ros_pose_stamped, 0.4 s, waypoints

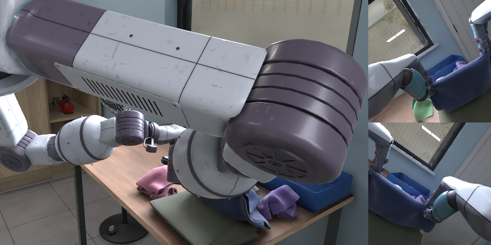R 588 -247 159, 51 2 -86, 86 4 51, 2, tips 25 38 154, 32 62 155, 6 60 154. L 597 -38 162, 52 -5 -85, -85 7 -52, 1, tips 19 -40 153, 28 -61 154, 6 -62 154. Base. Camera -48 -844 619, 56 77 -31, 81 -59 2
right_pose: {position: {x: 0.5883, y: -0.2472, z: 0.1589}, orientation: {x: 0.665, y: 0.697, z: 0.193, w: 0.185}}
right_gripper: {position: 0.0021}
right_thumb: {thumb_x: 0.0255, thumb_y: 0.0385, thumb_z: 0.1543}
right_index: {index_x: 0.0320, index_y: 0.0620, index_z: 0.1548}
right_middle: {middle_x: 0.0063, middle_y: 0.0599, middle_z: 0.1544}
left_pose: {position: {x: 0.5970, y: -0.0384, z: 0.1622}, orientation: {x: -0.650, y: 0.709, z: -0.203, w: 0.182}}
left_gripper: {position: 0.0012}
left_thumb: {thumb_x: 0.0194, thumb_y: -0.0398, thumb_z: 0.1529}
left_index: {index_x: 0.0281, index_y: -0.0612, index_z: 0.1543}
left_middle: {middle_x: 0.0055, middle_y: -0.0617, middle_z: 0.1545}
base: {forward: 0.0000, left: 0.0000, turn_left: 0.000}

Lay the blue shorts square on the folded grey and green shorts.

right_pose: {position: {x: 0.4887, y: -0.2454, z: 0.0981}, orientation: {x: 0.649, y: 0.683, z: 0.242, w: 0.233}}
right_gripper: {position: 0.0000}
right_thumb: {thumb_x: 0.0252, thumb_y: 0.0724, thumb_z: 0.1421}
right_index: {index_x: 0.0281, index_y: 0.0420, index_z: 0.1461}
right_middle: {middle_x: 0.0070, middle_y: 0.0527, middle_z: 0.1494}
left_pose: {position: {x: 0.4974, y: -0.0366, z: 0.1009}, orientation: {x: -0.635, y: 0.694, z: -0.252, w: 0.227}}
left_gripper: {position: 0.0000}
left_thumb: {thumb_x: 0.0243, thumb_y: -0.0696, thumb_z: 0.1421}
left_index: {index_x: 0.0288, index_y: -0.0416, index_z: 0.1453}
left_middle: {middle_x: 0.0066, middle_y: -0.0530, middle_z: 0.1492}
base: {forward: 0.0000, left: 0.0002, turn_left: 0.000}
